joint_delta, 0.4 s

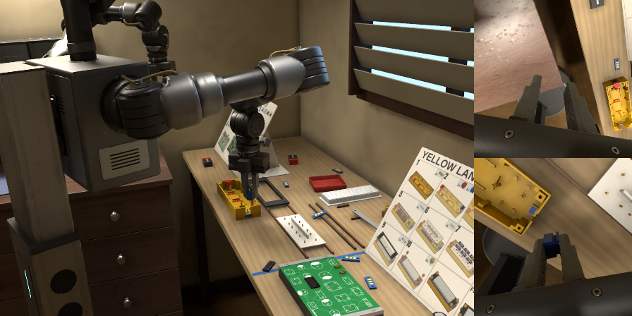R joints 98 18 -112 118 -69 -3 -20, 431 -134 867, 0 0 -100, 47 -88 0, 17. L joints 139 49 -129 115 -78 28 4, 451 380 1086, 0 0 -100, 58 -82 1, 29. Torso joints 714. Base. Camera -365 -1154 1415, 56 76 -32, 79 -61 -6

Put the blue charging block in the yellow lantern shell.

R475463523449487500901483 L501499500499499502499500 T499 B500500500
